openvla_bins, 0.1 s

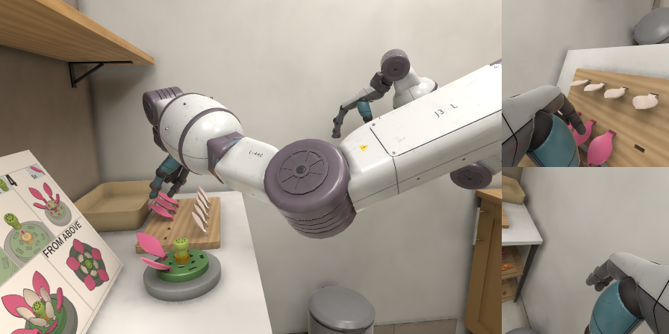R 357 -112 1072, 3 98 21, -66 -14 74, 119, tips 21 -14 152, 30 130 154, 6 130 155. L -241 69 856, -44 89 11, -36 -6 -93, 33, tips 21 -22 153, 22 -95 155, 9 -55 93. Base. Camera 1151, -2 -98 -21

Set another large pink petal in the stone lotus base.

128 128 128 128 128 128 255 128 128 128 128 128 128 128 128 128 127 137 130 126 133 130 70 128 128 128 128 128 128 128 128 128 128 128 128
